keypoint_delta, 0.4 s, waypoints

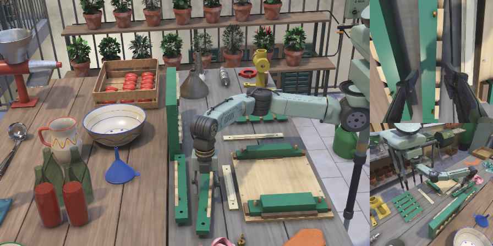R 27 937 1175, 0 100 0, 100 0 -9, 54. Base. Camera 1848, -2 50 87, 100 5 0

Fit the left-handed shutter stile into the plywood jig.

R500511500500500500500500500 B500500500
